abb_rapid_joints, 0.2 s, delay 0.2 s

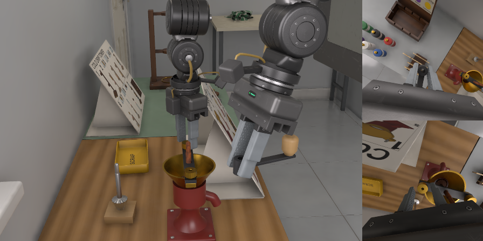R joints 98 8 -111 98 -70 5 159, 491 -64 197, 0 0 -100, -36 93 0, 40. L joints 124 40 -124 133 -68 -9 9, 478 296 317, 35 7 -94, 19 -98 0, 23. Torso joints 776. Base. Camera 659 834 618, -16 -91 -38, -98 18 -3
T_ROB_R: MoveAbsJ [97.5,7.5,-110.6,98.0,-69.7,4.8,159.0], vmax, fine, tool0;
T_ROB_R: g_MoveTo 40.0;
T_ROB_L: MoveAbsJ [124.1,40.4,-124.3,133.3,-68.0,-9.1,8.8], vmax, fine, tool0;
T_ROB_L: g_MoveTo 23.3;
Set_torso [776.3];
Set_base [0.0,0.0,0.0];

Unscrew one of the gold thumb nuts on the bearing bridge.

T_ROB_R: MoveAbsJ [97.5,7.5,-110.7,98.3,-69.6,4.7,158.1], vmax, fine, tool0;
T_ROB_R: g_MoveTo 0.0;
T_ROB_L: MoveAbsJ [124.2,40.4,-124.3,133.4,-68.0,-9.0,8.8], vmax, fine, tool0;
T_ROB_L: g_MoveTo 0.0;
